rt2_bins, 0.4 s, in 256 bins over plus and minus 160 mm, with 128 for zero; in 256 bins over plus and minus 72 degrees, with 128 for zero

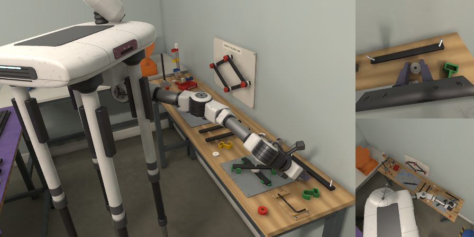R 143 -775 23, 50 -56 -66, -74 -68 2, 26. Base. Camera -767 -731 723, 80 38 -47, 39 -92 -9

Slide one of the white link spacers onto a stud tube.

0 150 158 174 128 128 123 255 128 128 128
